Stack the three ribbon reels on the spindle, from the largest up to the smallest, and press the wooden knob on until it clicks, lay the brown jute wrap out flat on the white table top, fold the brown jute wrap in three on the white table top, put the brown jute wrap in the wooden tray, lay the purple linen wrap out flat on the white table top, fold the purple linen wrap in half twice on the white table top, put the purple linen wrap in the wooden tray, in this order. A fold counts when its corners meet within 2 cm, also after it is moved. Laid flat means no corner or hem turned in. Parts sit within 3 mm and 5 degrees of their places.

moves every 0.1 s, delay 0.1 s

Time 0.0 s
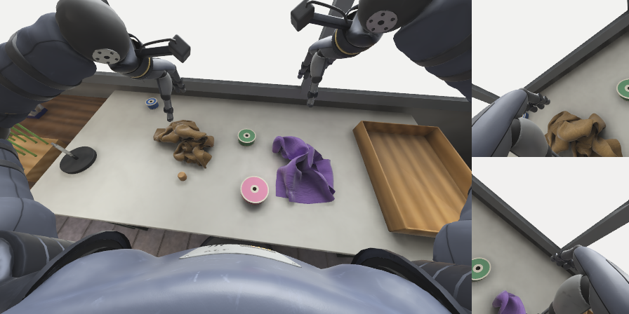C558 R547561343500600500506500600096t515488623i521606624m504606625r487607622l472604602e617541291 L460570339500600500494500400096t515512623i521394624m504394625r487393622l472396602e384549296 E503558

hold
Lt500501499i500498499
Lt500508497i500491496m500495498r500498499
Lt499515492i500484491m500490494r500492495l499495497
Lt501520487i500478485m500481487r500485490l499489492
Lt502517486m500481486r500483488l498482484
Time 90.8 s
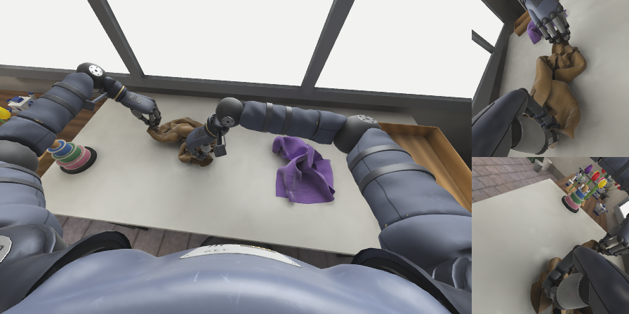C558 R471616324500600500400500505000t510544623i517550624m505557624r487551621l472552609e573572311 L417616362500600500400500504000t514462625i522450626m505451625r488453622l473451610e381568289 E503558

R522466501501508504500 L488465480500496496500
R525461501501509504500 L487460477500495495500
R526458502501509505500e530480494 L485458477500495495500
R526459502501510505500 L485459477500495495500
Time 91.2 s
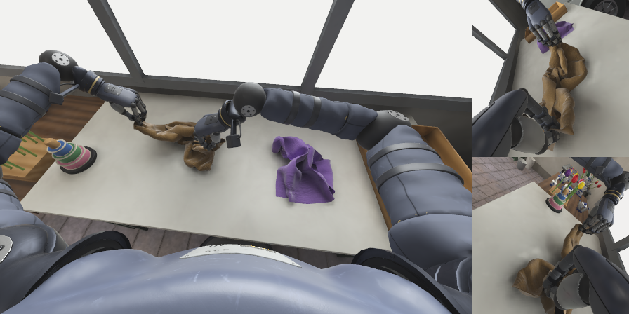C558 R481601325494600503402493517000t510544623i517550624m505557624r487551621l472552609e584568310 L412600353507600501400507497000t514462625i522450626m505451625r488453622l473451610e374563281 E503558

R526459501500510505500 L485459477500495495500
R526459499501510505500 L484459477500495495500
R527459497501510505500 L482459479500495494500
R528460495502509506500 L480459480500495493500
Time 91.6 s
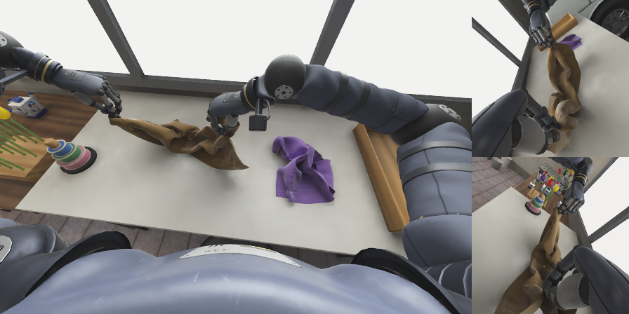C558 R492582325486599506407485532000t510544623i517550624m505557624r487552622l472552609e597560306 L405582343514599502402514490000t514462625i522450626m505451625r488453622l473451610e368556269 E503558

R528460493503507508500 L477460482501495491500
R529461489504505510500 L475461484501496489500
R529462485505504511500 L473462486502497488500
R528465484505504511500e533491468 L472465488502496488500
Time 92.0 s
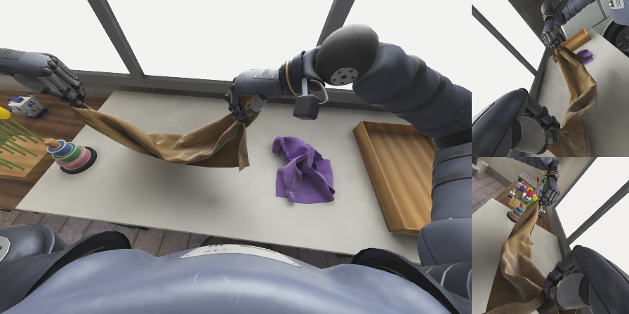C558 R504565321474596513413470540000t510544623i517550624m505557624r487552622l472552609e611555297 L395564336528596506406529483000t514462625i522450626m505451625r488453622l473451610e365551260 E503558

R522472486504503509500 L477472491501497490500
R516480489502502506500 L483480494501498493500
R508490495501501503500 L491490498500499496500
hold
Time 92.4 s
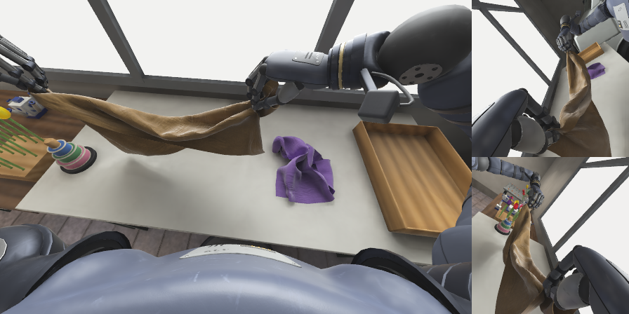C558 R513553316463591520419458542000t510544623i517550624m504557624r487552622l472552609e622552285 L386553332541591510411542480000t514462625i522450626m505451625r488453622l473451610e364549258 E503558

R500500500 L500501501500500500500
L500501500
hold
hold
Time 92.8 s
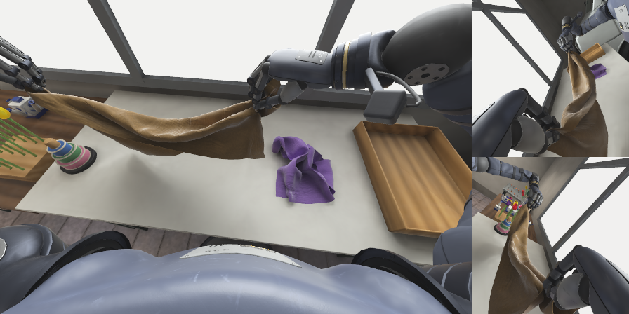C558 R513553316463591520419458542000t510544623i517550624m505557624r487552622l472552609e623552284 L386553332541591510412542480000t514462625i522450626m505451625r488453622l473451610e364549257 E503558

hold
hold
hold
hold
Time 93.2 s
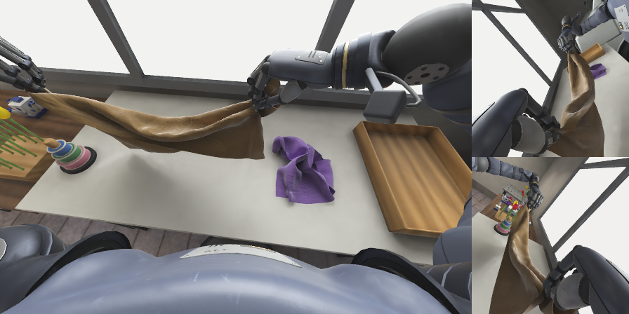C558 R513553316463591520419458542000t510544623i517550624m505557624r487552622l472552609e623552284 L386553332541591509411542480000t514462625i522450626m505451625r488453622l473451610e364549257 E503558

hold
hold
hold
hold
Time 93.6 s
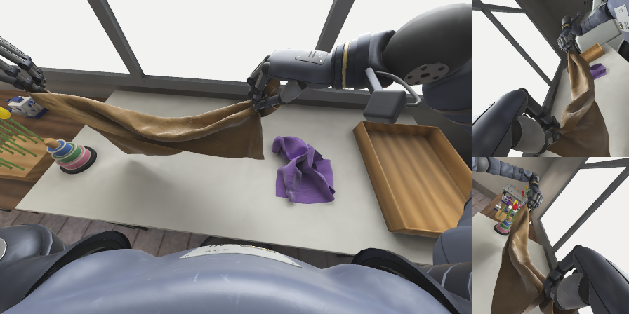C558 R513553316463591520419458542000t510544623i517550624m505557624r487552622l472552609e623552284 L386553332541591509411542480000t514462625i522450626m505451625r488453622l473451610e364549257 E503558

hold
hold
hold
hold
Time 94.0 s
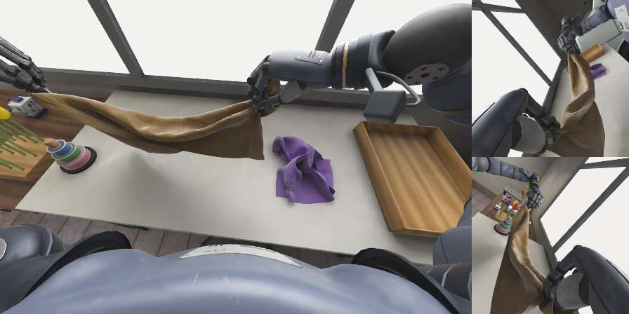C558 R513553316463591520419458542000t510544623i517550624m505557624r487552622l472552609e623552284 L386553332541591509411542480000t514462625i522450626m505451625r488453622l473451610e364549257 E503558

hold
hold
hold
hold
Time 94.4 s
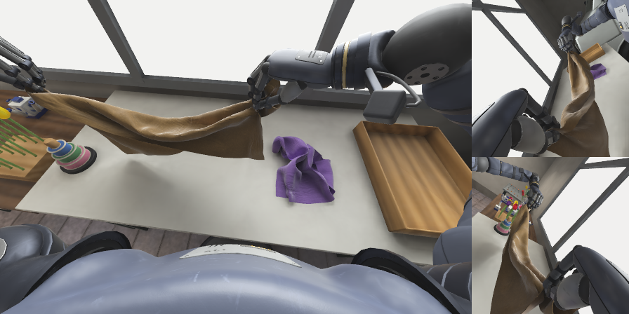C558 R513553316463591520419458542000t510544623i517550624m505557624r487552622l472552609e623552284 L386553332541591509411542480000t514462625i522450626m505451625r488453622l473451610e364549257 E503558

hold
hold
hold
R510487494500500501500 L491487496
